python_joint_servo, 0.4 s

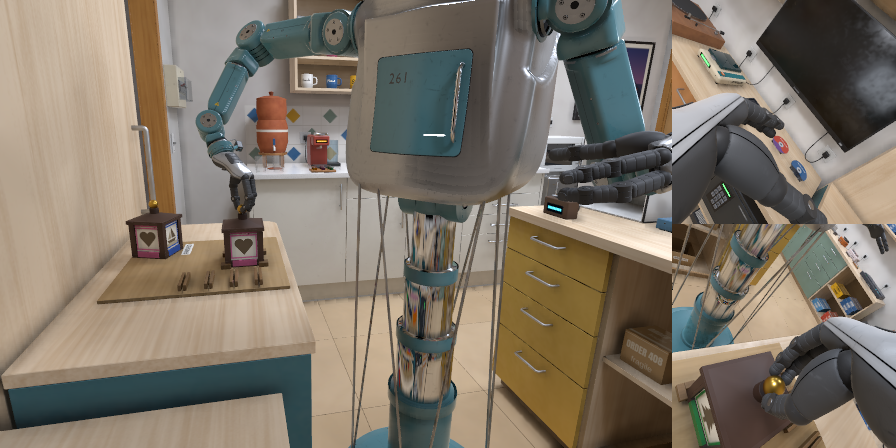R joints -3 95 -49 100 -37 43 57, 208 -435 158, 1 0 -100, 6 100 0, 20, tips 15 28 124, 24 63 125, 7 63 125. L joints -23 14 40 121 94 -68 28, 327 307 326, 29 -95 -15, -94 -31 16, 96, tips 15 12 123, 21 -106 124, 4 -106 125. Torso joints 529. Base. Camera 834 395 375, -75 -62 -25, -64 77 1
right.servo_j([-0.046, 1.665, -0.855, 1.754, -0.640, 0.757, 1.003])
right.gripper.move(0.020)
right.move_thumb(0.015, 0.028, 0.124)
right.move_index(0.024, 0.063, 0.125)
right.move_middle(0.007, 0.063, 0.125)
left.servo_j([-0.397, 0.240, 0.693, 2.108, 1.640, -1.183, 0.490])
left.gripper.move(0.096)
left.move_thumb(0.015, 0.012, 0.123)
left.move_index(0.021, -0.106, 0.124)
left.move_middle(0.004, -0.106, 0.125)
torso.move(0.529)
base.move(0.000, 0.000, 0.000)

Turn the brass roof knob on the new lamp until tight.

right.servo_j([0.176, 1.412, -0.751, 1.687, -1.260, 1.379, 0.867])
right.gripper.move(0.029)
right.move_thumb(0.015, 0.024, 0.124)
right.move_index(0.024, 0.068, 0.125)
right.move_middle(0.007, 0.069, 0.125)
